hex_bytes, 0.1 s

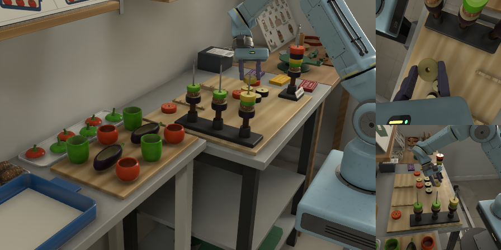R 185 482 1321, 2 79 -61, -100 1 -3, 40. Camera 636, 1 45 90, 100 -2 0

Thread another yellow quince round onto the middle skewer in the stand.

8E689A7B47317F791673F
